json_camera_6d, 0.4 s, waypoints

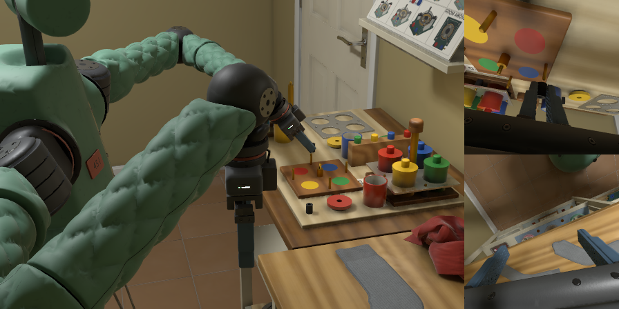R 18 115 887, 3 91 42, -1 -42 91, 110. L 205 -23 1651, 64 65 42, -17 -41 90, 14. Base. Camera 1603, -4 -91 -42
{"right": {"position": [0.018, 0.115, 0.887], "rotation": [-0.999, 0.036, 0.003, -0.013, -0.421, 0.907], "gripper": 0.110}, "left": {"position": [0.205, -0.023, 1.651], "rotation": [-0.751, 0.642, 0.151, -0.171, -0.411, 0.896], "gripper": 0.014}, "base": [0.000, 0.000, 0.000]}

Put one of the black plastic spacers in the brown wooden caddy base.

{"right": {"position": [0.018, 0.115, 0.887], "rotation": [-0.999, 0.036, 0.003, -0.013, -0.421, 0.907], "gripper": 0.110}, "left": {"position": [0.202, -0.015, 1.656], "rotation": [-0.752, 0.642, 0.151, -0.171, -0.411, 0.895], "gripper": 0.008}, "base": [0.000, 0.000, 0.000]}
